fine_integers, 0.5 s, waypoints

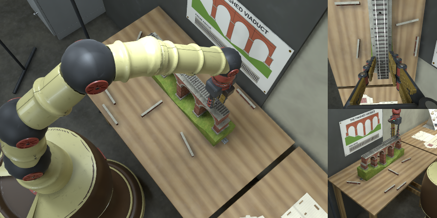R 639 -170 241, 2 0 -100, 100 -1 2, 33. Base. Camera 223 -429 1298, 22 31 -93, 78 -63 -3
63871,-16972,24060,22217,22049,192,3328,0,0,0

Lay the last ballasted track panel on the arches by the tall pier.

63868,-16508,22835,22219,22045,202,2436,5,19,4
